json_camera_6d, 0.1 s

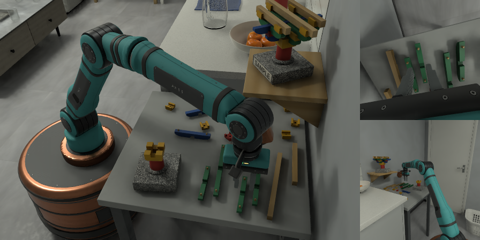R 172 171 920, 6 77 64, -97 -11 22, 28. Base. Camera 805, -7 -77 -64
{"arm": {"position": [0.172, 0.171, 0.920], "rotation": [-0.237, 0.635, -0.736, -0.969, -0.106, 0.221], "gripper": 0.028}, "base": [0.000, 0.000, 0.000]}

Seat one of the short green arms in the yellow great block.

{"arm": {"position": [0.203, 0.194, 0.922], "rotation": [-0.254, 0.632, -0.732, -0.964, -0.109, 0.241], "gripper": 0.028}, "base": [0.000, 0.000, 0.000]}
